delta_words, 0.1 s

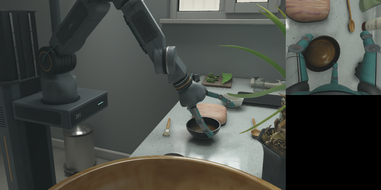R 224 321 794, 61 78 9, 45 -26 -85, 127, tips 0 -66 150, 71 41 147, -55 39 150. Camera 1237, 0 29 96, 100 0 0

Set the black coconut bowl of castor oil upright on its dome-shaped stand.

R left 4 up 17 near 8 cw 2 close 15t500512501m510487502
